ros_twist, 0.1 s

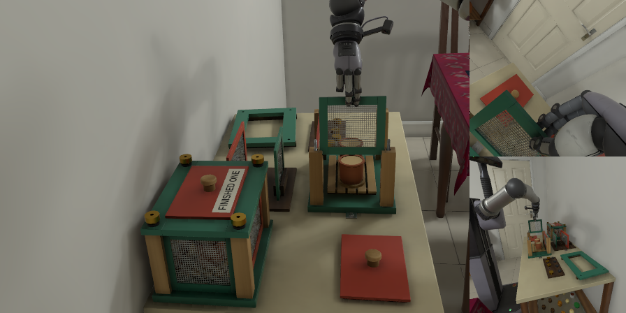R 386 60 259, 1 2 -100, 0 100 2, 2, tips 12 31 105, 20 45 106, 5 46 105, -8 36 48. Base. Camera 395 1116 661, 20 -87 -44, -98 -18 -9

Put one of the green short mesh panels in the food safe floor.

twist: {linear: {x: 0.000, y: 0.001, z: -0.108}, angular: {x: 0.00, y: 0.00, z: 0.00}}
gripper: {position: 0.000}
thumb: {thumb_x: 0.000, thumb_y: 0.000, thumb_z: 0.000}
index: {index_x: 0.000, index_y: 0.000, index_z: 0.000}
middle: {middle_x: 0.000, middle_y: 0.000, middle_z: 0.000}
ring: {ring_x: 0.000, ring_y: 0.000, ring_z: 0.000}
cmd_vel: {linear: {x: 0.000, y: 0.000}, angular: {z: 0.00}}
